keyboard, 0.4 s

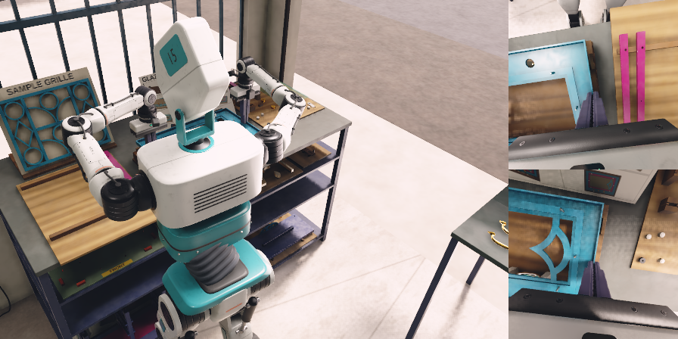R -1 1015 1660, 0 100 -1, 77 1 64, 3. L -352 1013 1368, 0 100 -1, -77 0 -64, 3. Base. Camera 1123, 3 61 79, 100 -4 0

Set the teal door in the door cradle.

R> w1 x2 L> w1 x3
